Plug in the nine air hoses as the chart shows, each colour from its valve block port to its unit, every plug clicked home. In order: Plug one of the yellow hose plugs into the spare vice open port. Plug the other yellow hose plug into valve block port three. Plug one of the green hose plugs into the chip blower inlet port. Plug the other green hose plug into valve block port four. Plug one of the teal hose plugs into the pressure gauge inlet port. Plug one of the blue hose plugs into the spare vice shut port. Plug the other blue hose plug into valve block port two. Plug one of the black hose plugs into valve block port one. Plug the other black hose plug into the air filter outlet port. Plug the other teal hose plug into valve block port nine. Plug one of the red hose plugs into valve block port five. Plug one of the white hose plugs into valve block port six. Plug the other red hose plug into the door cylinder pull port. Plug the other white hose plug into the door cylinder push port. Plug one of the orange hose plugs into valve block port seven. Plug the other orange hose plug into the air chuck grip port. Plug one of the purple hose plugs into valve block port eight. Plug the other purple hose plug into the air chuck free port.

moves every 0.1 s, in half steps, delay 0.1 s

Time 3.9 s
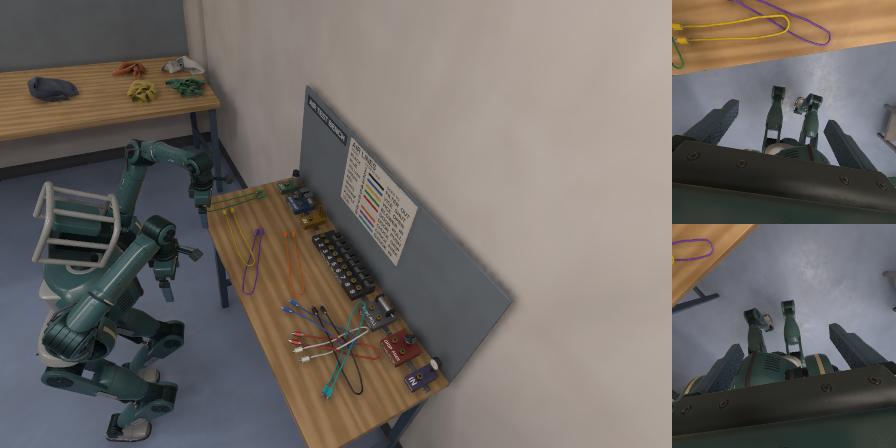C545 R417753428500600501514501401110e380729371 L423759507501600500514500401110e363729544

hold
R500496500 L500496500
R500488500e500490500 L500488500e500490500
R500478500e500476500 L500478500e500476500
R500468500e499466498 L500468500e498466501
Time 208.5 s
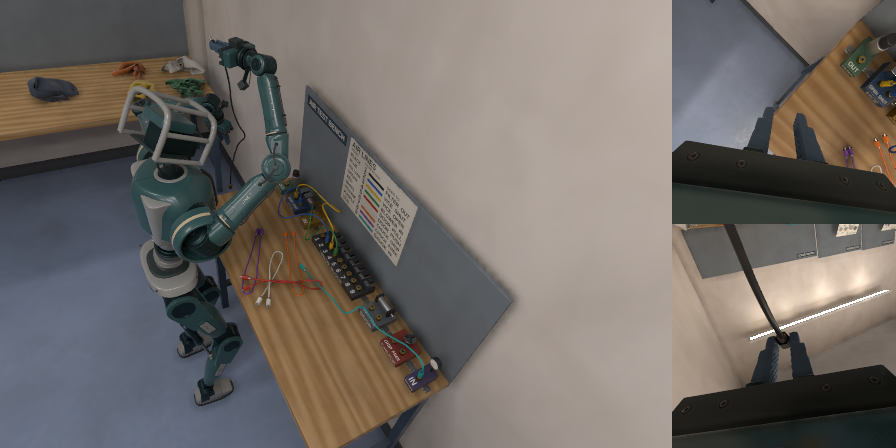C545 R424643582422505562438502422016e482698502 L414770634515596525586500449027e336743631

B500507500
hold
hold
hold
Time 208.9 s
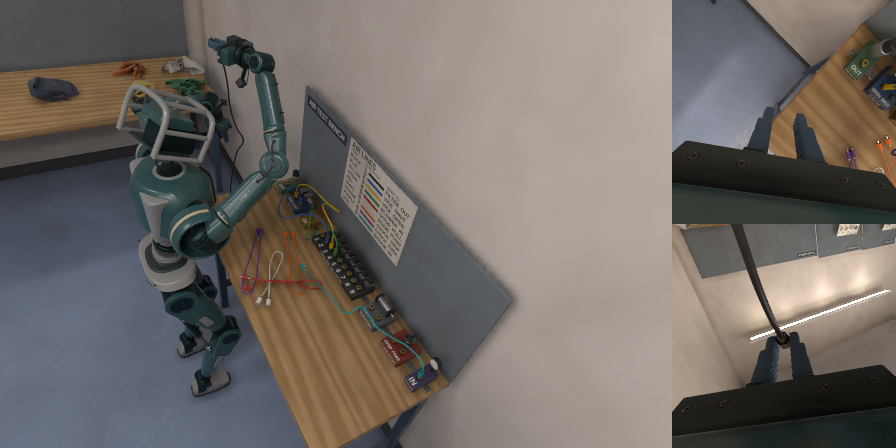C545 R422643584422505562438502422016e480698505 L413770636515596525586500449027e335743634

hold
hold
R493502518
R485510540
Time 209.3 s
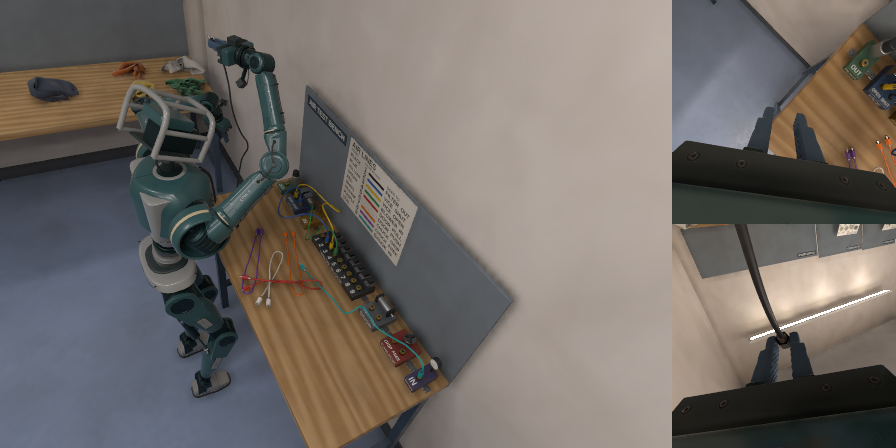C545 R422643585422505562438502422016e481698505 L413770636515596525586500449027e335742634

R477530563
R475552572
R484576553
R496594526
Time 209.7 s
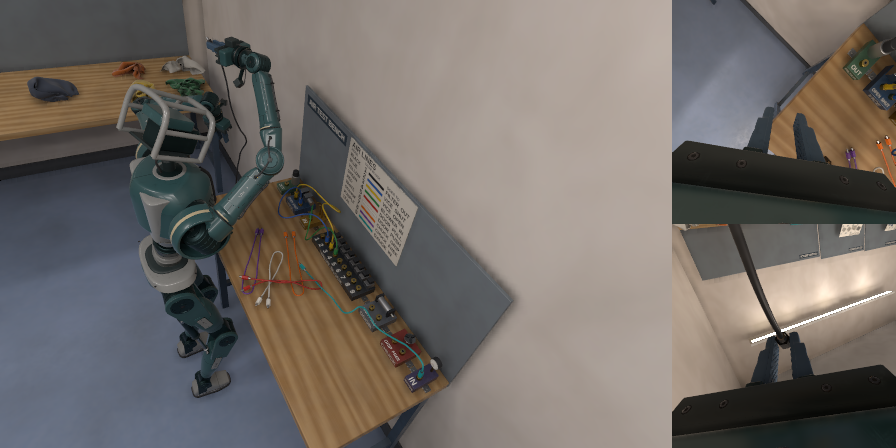C545 R417651598422505562438502421016e476701513 L413770636515596525586500449027e335742634

R509602500e559564485
R515604489e559564476
R521604482500496489500e549556476
R523606479499494478500
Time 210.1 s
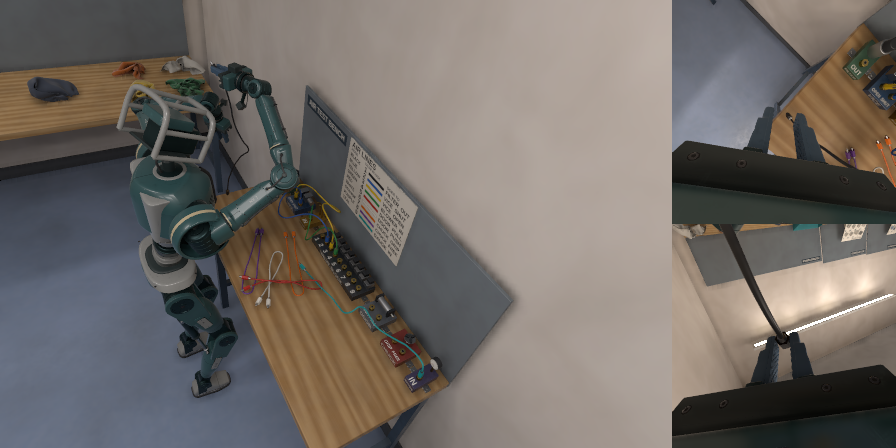C545 R419674598422506562438502422016e487714511 L413770636515596525586500449027e335743634

R528608474496492467500
R531606471497490458500
R535604469496488451500
R536602469496488451500
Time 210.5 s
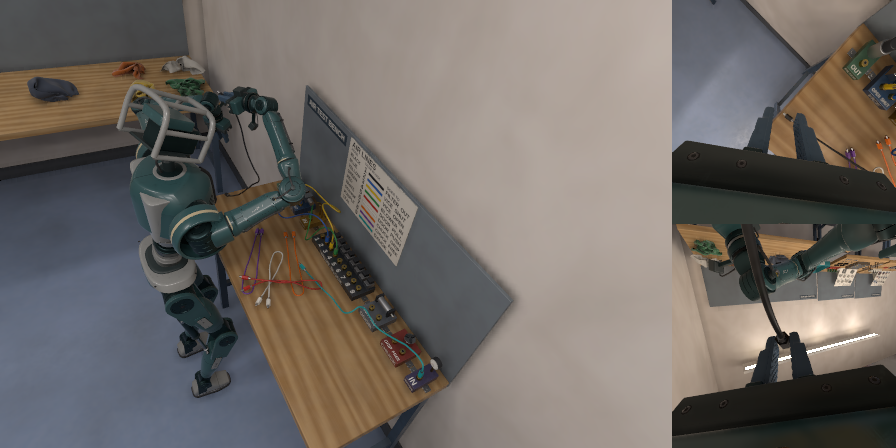C545 R426697593423527557445516418016e495723506 L413770636515596525586500449027e335743634

R540598467494488452500e516502471
R542600466494488452500e514498472
R546598466495488450500e513496470
R548596466496488451500e511494471
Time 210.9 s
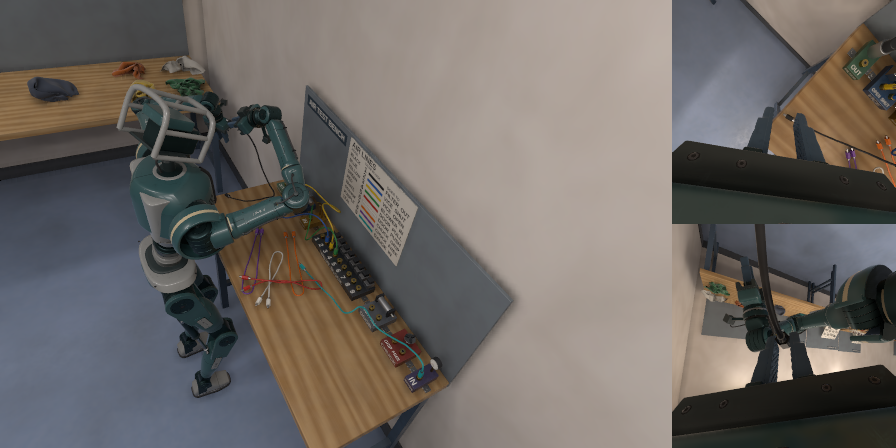C545 R435719585433555549461530413016e498724500 L413770636515596525586500449027e335743634

R550594465496488451500e511498471
R553590466496488451500e511500471
R557590466496488451500e509498472
R559588465496488451500
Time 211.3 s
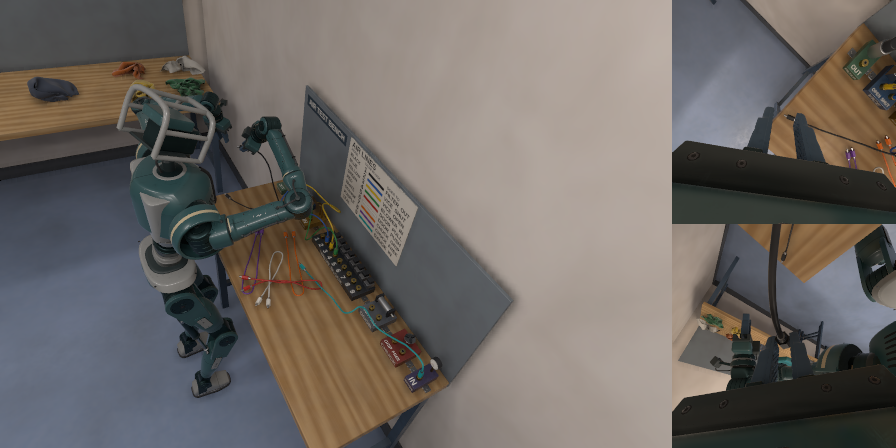C545 R446739578453578542482538409016e501724493 L413770636515596525586500449027e335743634

R561586464496490451500
R563584465496490451500
R568580466494488452500
R570578467494488452500
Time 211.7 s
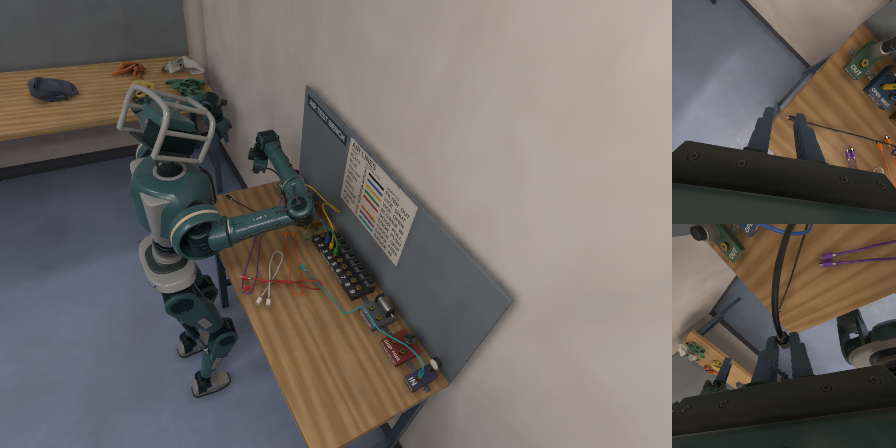C545 R459758570481591537504538408016e503725486 L413770636515596525586500449027e335743634

R572574466496490451500
R575572467496490451500e506496469
R579568467496488451500
R583564470497488453500
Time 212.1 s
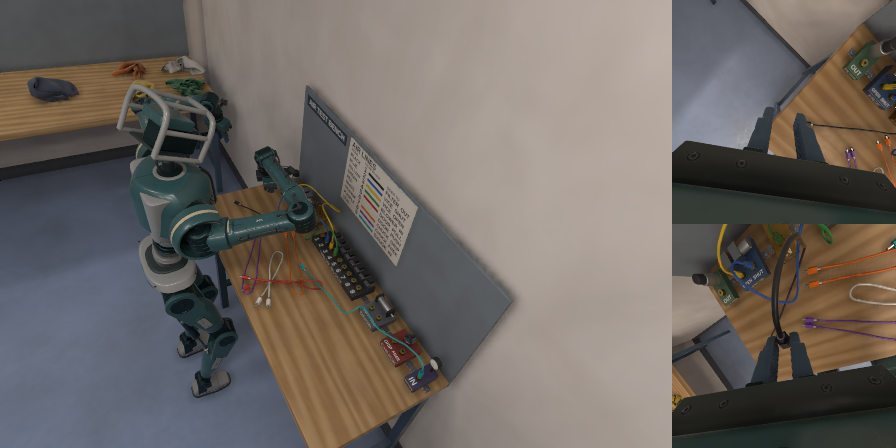C545 R476774563512594533524530408016e505725480 L413770636515596525586500449027e335743634

R584560473497490453500
R587558474496490451500
R588554476496490451500
R591554479496490451500
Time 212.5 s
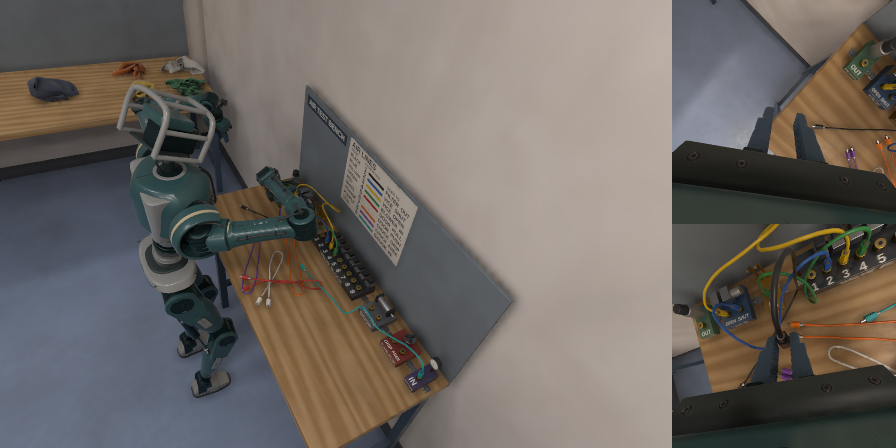C545 R494788557541585532540515410016e506728475 L413770636515596525586500449027e335743634

R592552485497490458500e506526484
R595554493498492466500e505524487
R593556503500496480500
R585556510
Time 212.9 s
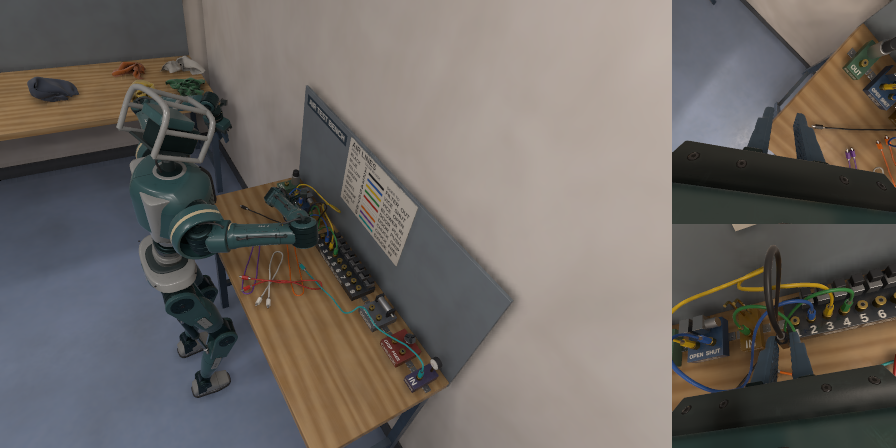C545 R514800554561572534548500413016e507733471 L413770636515596525586500449027e335742634

R569546513
R550532513
R524516509
R509506505
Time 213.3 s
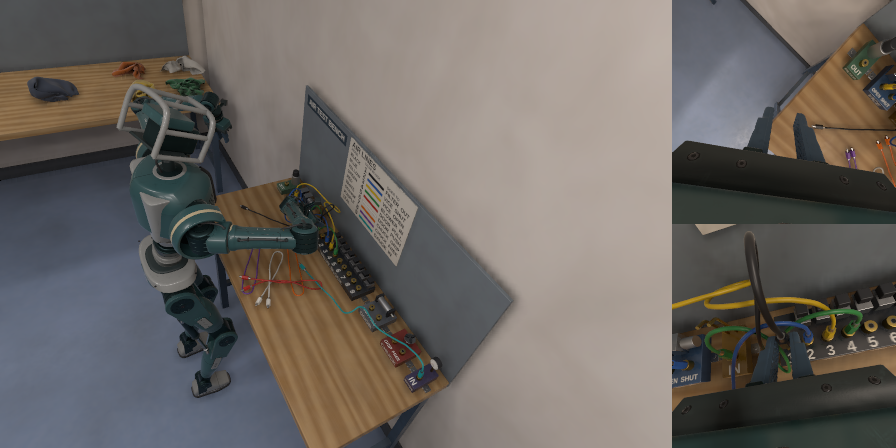C545 R528808556562571534548500412016e508740471 L413770636515596525586500449027e335742634

R501500502
hold
hold
hold
R507514506e500502509
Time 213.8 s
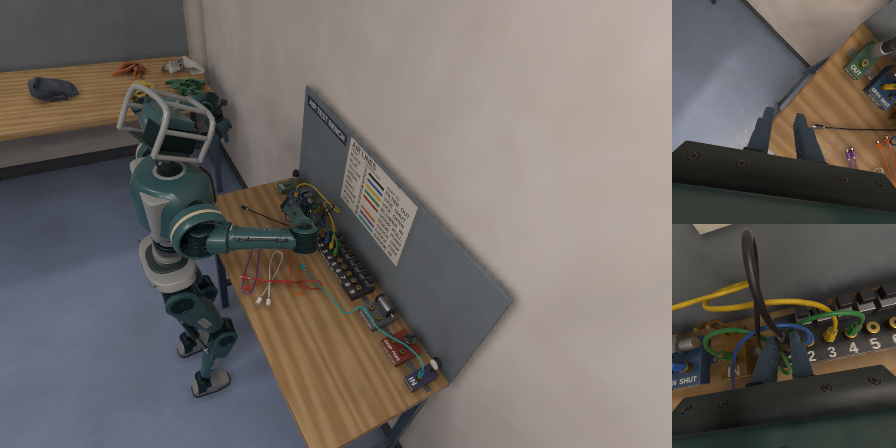C545 R528809556562571534548500412016e508741471 L413770636515596525586500449027e335742634

R513530510e500510511
R513540510e500520511
R508542508500498500500e500522511
R503536503
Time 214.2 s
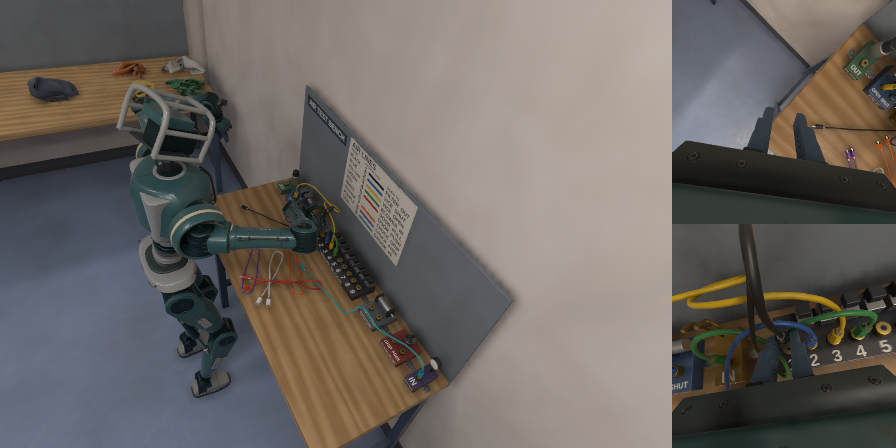C545 R530815558562571534549500413016e508743473 L413770636515596525586500449027e335742634

R503526501
R501516502
hold
R500502500
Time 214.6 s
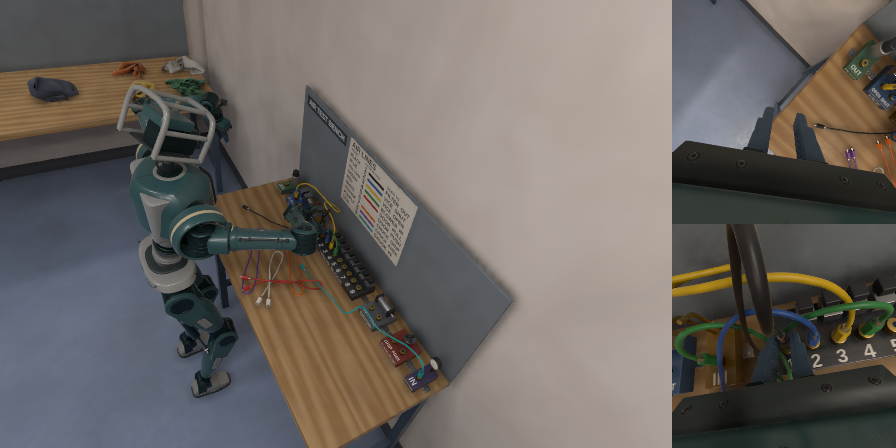C545 R531820558562571535549500413016e508746475 L413770636515596525586500449027e335743634

hold
hold
R500500500
R500504500
R502510499
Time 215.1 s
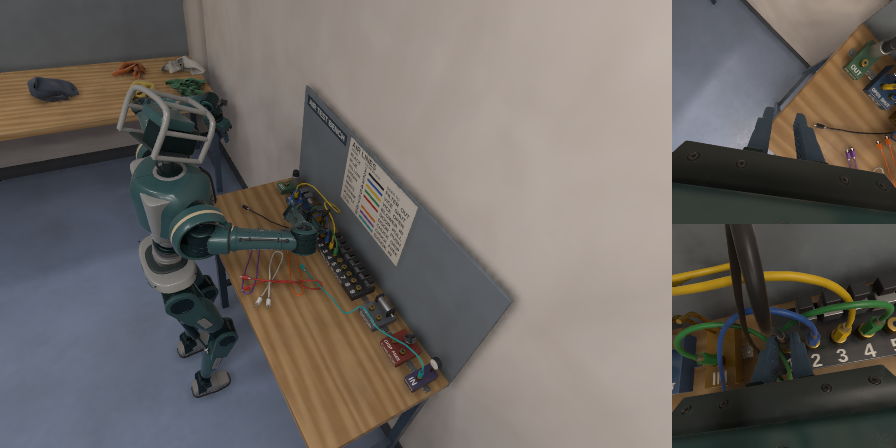C545 R531820558562571535549500413016e508747475 L413770636515596525586500449027e335743634

R503514501
R503514501
R500512500
R500512500
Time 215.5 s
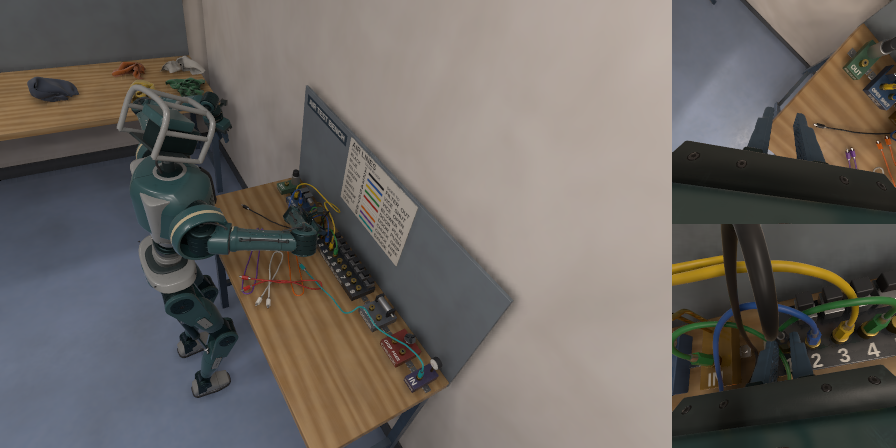C545 R531822558562571535549500413016e508748475 L413770636515596525586500449027e335743634

R502514499
hold
hold
R502518499
